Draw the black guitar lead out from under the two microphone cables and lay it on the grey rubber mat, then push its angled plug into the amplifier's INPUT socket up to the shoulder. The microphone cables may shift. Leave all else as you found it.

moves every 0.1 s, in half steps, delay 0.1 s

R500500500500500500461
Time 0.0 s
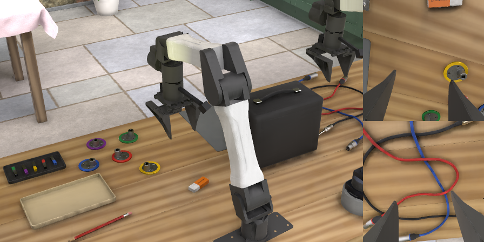C532 R619704640501600497415499448075 L493706563502600499415501447075

R493500504502508500500
R481502507502522501500
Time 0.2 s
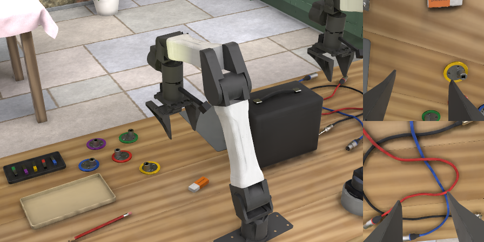C532 R619704640501600497415499448053 L493706563502600499415501447075

R462504515506542501500
R442510524509560502500
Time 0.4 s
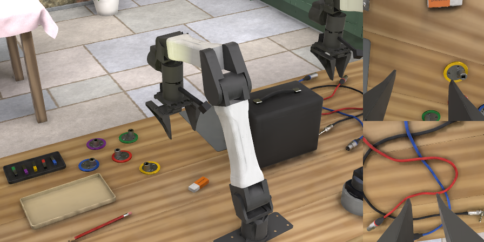C532 R617704640500600497410499457036 L493706563502600499415501447075

R430514527509570504500
R428516527510572506500
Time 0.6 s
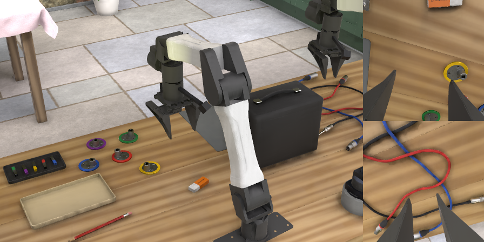C532 R611705642499600500402499478036 L493706563502600499415501447075

R429518529510572506500
R427522532510572506500
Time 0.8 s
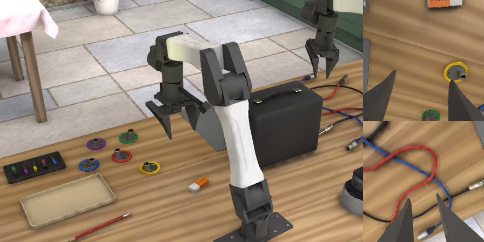C532 R605706644498600503400498503036 L493706563502600499415501447075

R427526532510572508500
R429528531511572510500
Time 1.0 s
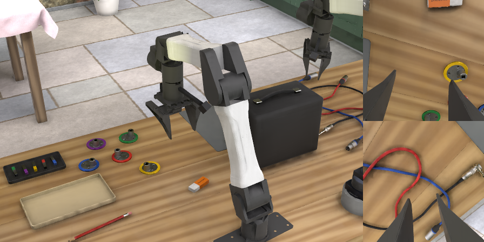C532 R600707645497600505402496522036 L493706563502600499415501447075

R431534529509572510500
R431544523506574509500
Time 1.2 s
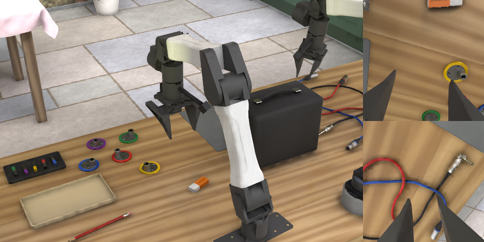C532 R591709649494599511414489551036 L493706563502600499415501447075

R434556518502572510500
R436564517502570510500
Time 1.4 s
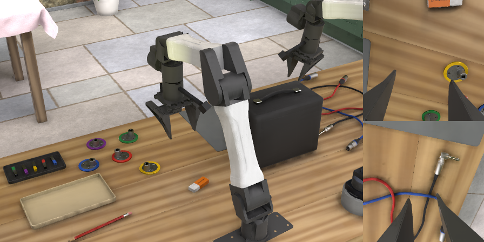C532 R584712651493599515430484570036 L493706563502600499415501447075

R446560517502560510500
R460548514502544508500
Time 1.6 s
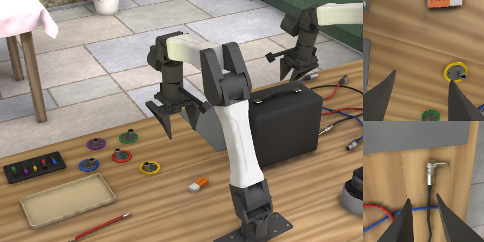C532 R578717653492598518450481584036 L493706563502600499415501447075

R476534510501526504500
hold
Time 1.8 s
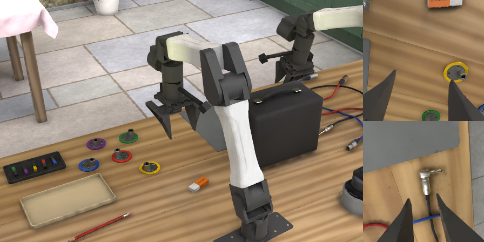C532 R575719655491598519462479590036 L493706563502600499415501447075

hold
hold
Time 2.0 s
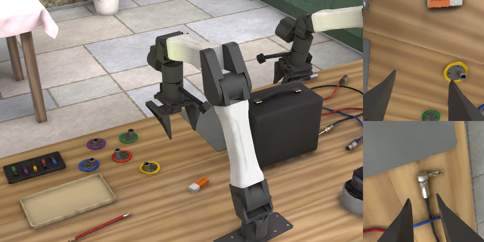C532 R574720655491598520464478591036 L493706563502600499415501447075

R498540511499504496495
R497560521499508496500
R496564517
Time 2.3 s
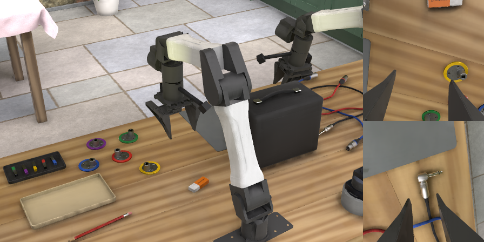C532 R574721656491598520465478591031 L493706563502600499415501448075

R498548511
R502538508
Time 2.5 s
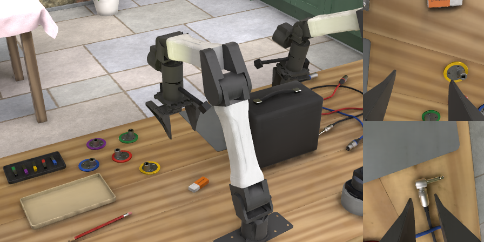C532 R573726657492598519466479592031 L493706563502600499415501447075

R506538507499504496500
R509540504
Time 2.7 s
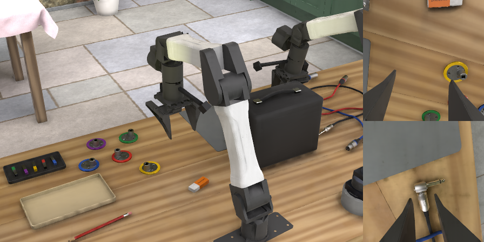C532 R572728658491598520466478592031 L493706563502600499415501447075

R511538502497502495500
R512536499496502493500
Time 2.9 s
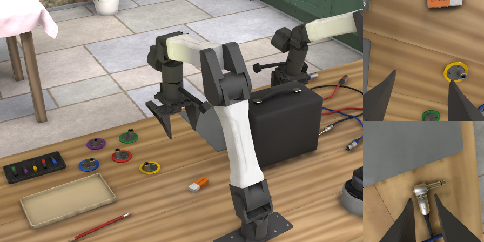C532 R572730658492598520467479592031 L493706563502600499415501447075

R512534499496502493500
R516534496496502493500
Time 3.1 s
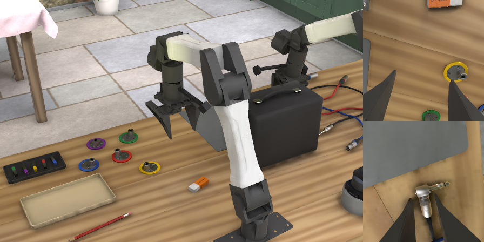C532 R573732658493598519466480592031 L493706563502600499415501447075

R517538494496502491500
R519544493494502491500
R523546492493502489500
hold
R520546491
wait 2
R522546491493502489469
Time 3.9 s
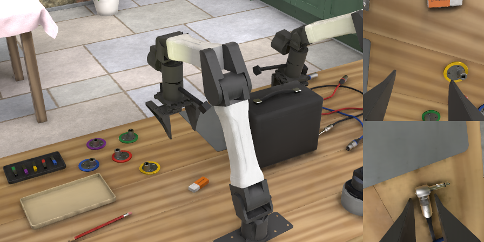C532 R573732658493598519466480592031 L493706563502600499415501447075

hold
hold
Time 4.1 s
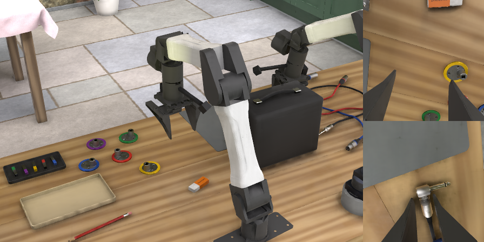C532 R573732657493598518466481592016 L493706563502600499415501447075

hold
R519544495
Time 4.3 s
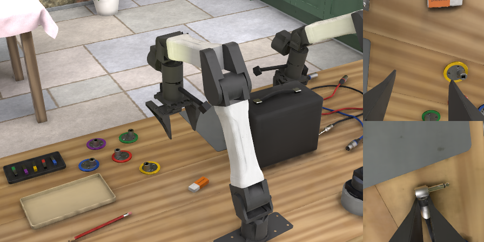C532 R573732657493598518466481592012 L493706563502600499415501447075

hold
R507526496496496493500
R485494497495488497500
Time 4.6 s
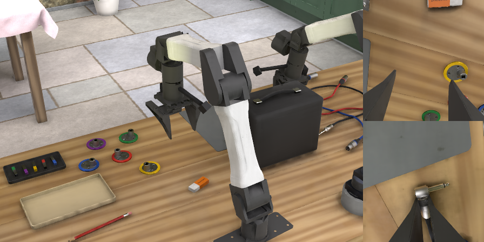C532 R573732657493598518466481592012 L493706563502600499415501447075

R460462495494474501500
R432432490496454507500
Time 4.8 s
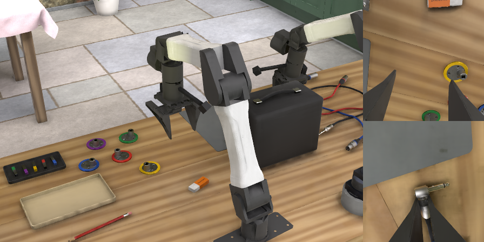C532 R572732657493598516463482591012 L493706563502600499415501447075

R416420475501440512500
R414430467508434515500
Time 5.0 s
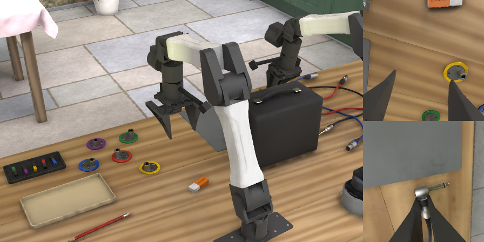C532 R565724656489599512447483583012 L493706563502600499415501447075

R419446464516432517500
R425458471525434517500
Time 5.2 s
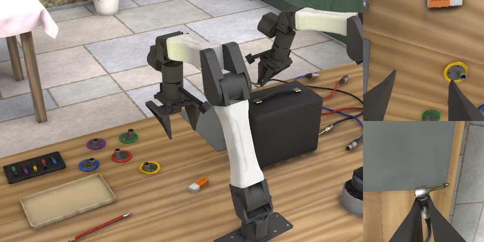C532 R558717653482598512431478569012 L493706563502600499415501447075

R426464476533436517500
R424462485538440520500
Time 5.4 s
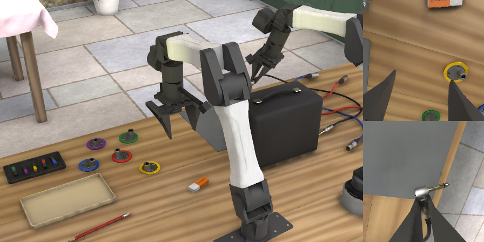C532 R552714649475596515419471550012 L493706563502600499415501447075

R427464487542440519500
R439464484543442514500
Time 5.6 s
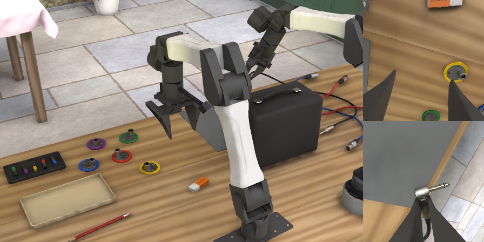C532 R545711648466591521413460529012 L493706563502600499415501447075

R444458482544442510500
R441438485546442512500
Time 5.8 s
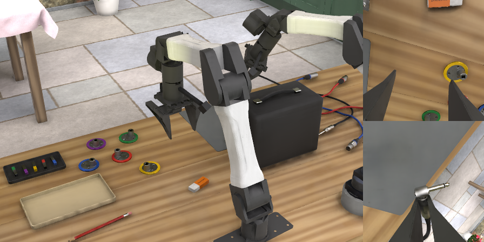C532 R540712646460588524410457507012 L493706563502600499415501447075

R432424490551442517500
R428422493554444518500
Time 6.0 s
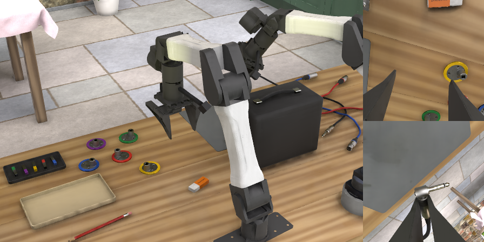C532 R538710644456586526410457489012 L493706563502600499415501447075

R434430489555446514500
R436428489556448511500
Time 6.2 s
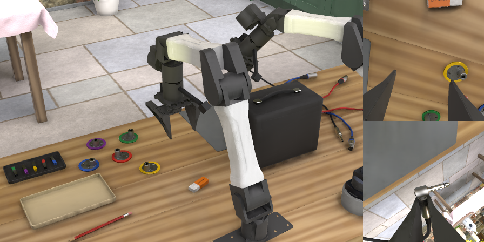C532 R531704643446579529418458460012 L493706563502600499415501447075

R436428491558450511500
R435430495559452513500
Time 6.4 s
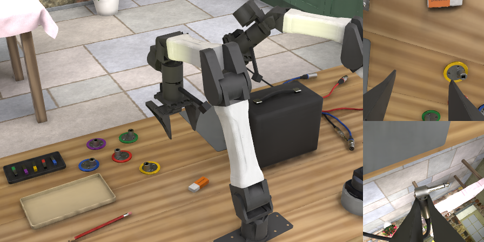C532 R526700641440573532427466440012 L493706563502600499415501447075

R435436495561454512500
R441436494562456510500
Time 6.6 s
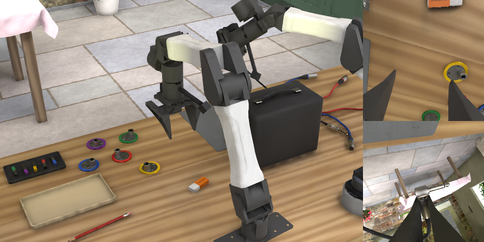C532 R520695640432565534440477424012 L493706563502600499415501447075

R450446489563460504500
R456456488562462500500
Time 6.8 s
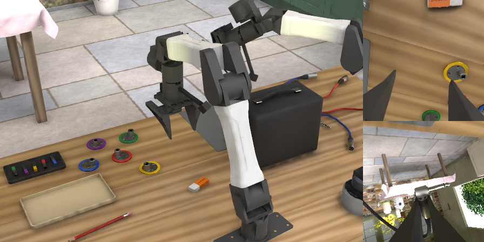C532 R515690639425556535452492412012 L493706563502600499415501447075

R456444488563464504500
R452436489567466505500
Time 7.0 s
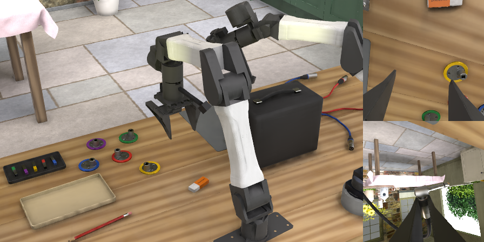C532 R511688638422551536464510407012 L493706563502600499415501447075

R456434488567468505500
R456434490567470505500
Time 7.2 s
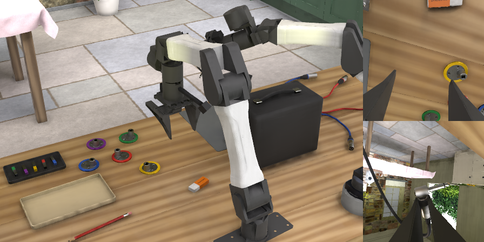C532 R506684637417543536475531408012 L493706563502600499415501447075

R465444492561476504500
R472450494550484504500
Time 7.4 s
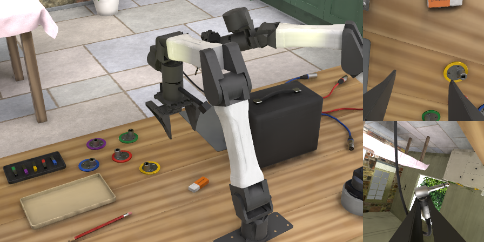C532 R502680636413535536485550415012 L493706563502600499415501447075

R483458496534490504500
R491458498520494507500
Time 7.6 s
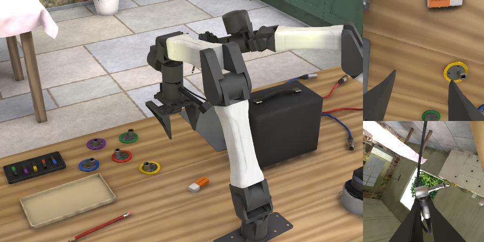C532 R500679636412531536490561421012 L493706563502600499415501447075

hold
hold
